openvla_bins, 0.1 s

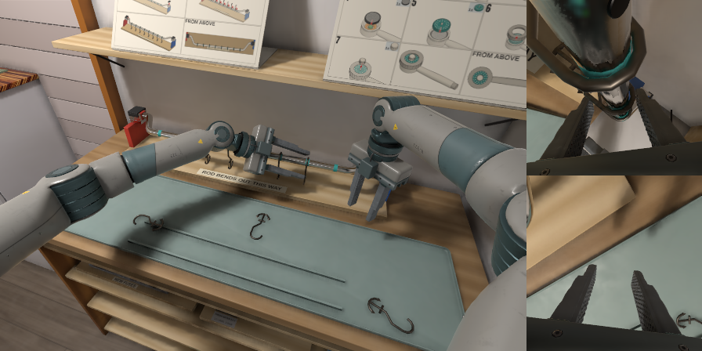R 250 82 712, -4 78 63, 54 54 -64, 50. L 113 -33 824, 89 26 37, 24 -96 12, 60. Base. Camera 599, 3 -78 -63

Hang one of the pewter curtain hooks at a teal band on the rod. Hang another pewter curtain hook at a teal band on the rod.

128 128 128 128 128 128 100 121 127 120 137 131 137 120 128 128 128
